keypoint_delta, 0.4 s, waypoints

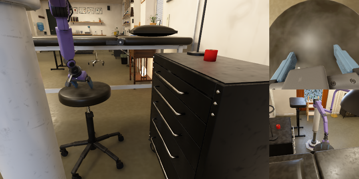R -328 320 881, 6 82 57, 99 0 -11, 94. Camera 346, 0 37 93, 100 0 0

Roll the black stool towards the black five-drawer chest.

R511508500502500500501499498
